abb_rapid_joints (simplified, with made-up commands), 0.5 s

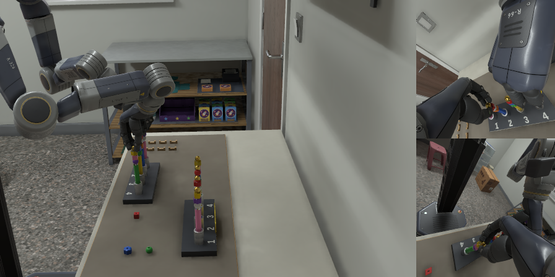R joints 27 41 -61 70 71 -101 -100, 412 -87 939, 0 0 -100, -68 73 0, 8, tips 15 35 125, 24 58 126, 7 59 126, -10 40 66, -21 40 59. L joints 15 10 -64 101 -24 -87 61, 410 27 940, 0 0 -100, -97 -24 0, 8, tips 15 -35 125, 24 -58 126, 6 -58 126, -10 -40 66, -21 -39 60. Torso joints 729. Base. Camera 631 -1271 1462, -1 92 -39, 100 0 -3
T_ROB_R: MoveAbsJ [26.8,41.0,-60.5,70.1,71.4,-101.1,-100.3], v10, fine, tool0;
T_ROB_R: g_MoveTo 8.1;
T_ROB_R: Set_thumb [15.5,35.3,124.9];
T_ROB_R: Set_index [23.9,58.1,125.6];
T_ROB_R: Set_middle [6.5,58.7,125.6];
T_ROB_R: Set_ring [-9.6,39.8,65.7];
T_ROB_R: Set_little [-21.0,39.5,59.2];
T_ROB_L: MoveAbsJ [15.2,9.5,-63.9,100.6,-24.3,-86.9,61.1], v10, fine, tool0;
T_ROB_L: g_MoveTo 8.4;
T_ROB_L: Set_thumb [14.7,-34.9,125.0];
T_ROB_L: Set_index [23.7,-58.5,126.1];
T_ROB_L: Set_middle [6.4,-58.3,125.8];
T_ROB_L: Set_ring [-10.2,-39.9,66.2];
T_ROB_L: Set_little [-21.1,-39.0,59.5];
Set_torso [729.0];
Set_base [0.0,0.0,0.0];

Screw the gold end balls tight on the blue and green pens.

T_ROB_R: MoveAbsJ [38.5,28.3,-59.1,85.0,60.3,-90.3,-74.6], v150, fine, tool0;
T_ROB_R: g_MoveTo 0.0;
T_ROB_R: Set_thumb [16.8,51.7,118.7];
T_ROB_R: Set_index [22.1,50.6,122.7];
T_ROB_R: Set_middle [5.6,50.9,121.8];
T_ROB_R: Set_ring [-9.6,39.8,62.7];
T_ROB_R: Set_little [-21.0,39.5,57.2];
T_ROB_L: MoveAbsJ [30.1,-1.0,-58.7,105.7,-6.4,-68.5,8.6], v150, fine, tool0;
T_ROB_L: g_MoveTo 0.0;
T_ROB_L: Set_thumb [16.8,-51.3,118.9];
T_ROB_L: Set_index [21.8,-50.0,122.6];
T_ROB_L: Set_middle [5.4,-51.7,122.3];
T_ROB_L: Set_ring [-10.2,-39.9,63.2];
T_ROB_L: Set_little [-20.2,-39.0,56.4];
Set_base [-0.2,0.2,0.0];
